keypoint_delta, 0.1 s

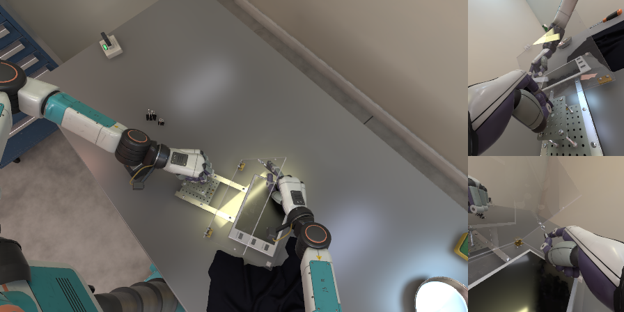R 39 845 234, -44 82 37, 13 -35 93, 0, tips 33 78 94, 28 112 115, 5 29 74, -8 26 69, -19 29 65. L -146 816 245, 32 94 -12, -94 33 9, 0, tips 21 -44 80, 19 -41 115, 6 -36 87, -9 -31 78, -20 -32 71. Camera 886, -7 93 36, 100 8 0

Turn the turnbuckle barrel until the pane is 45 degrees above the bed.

R500499496500500499499500499t501500500i500498501m500500500r500500500l501500500 L501509501498501502498501502t500500500i498492504m501500500r500500500l500500501
